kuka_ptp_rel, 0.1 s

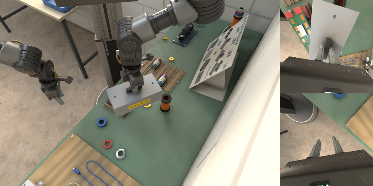R joints 81 30 -120 112 -60 -20 69, 409 -222 960, 0 0 -100, 98 17 0, 37. L joints 89 17 -111 109 -69 -8 -70, 446 125 1043, 0 -1 -100, 95 32 0, 15. Torso joints 944. Base. Camera 943 138 1708, -58 1 -82, 8 100 -4

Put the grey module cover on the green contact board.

R: PTP_REL {A1 -0.17, A2 -0.05, A3 -0.04, A4 -0.18, A5 0.12, A6 -0.09, A7 -0.13}
L: PTP_REL {A1 -0.53, A2 -1.01, A3 -0.11, A4 2.88, A5 -0.40, A6 -1.69, A7 7.85}
L: GRIP(0.3)
SET_torso({t1 1.5})
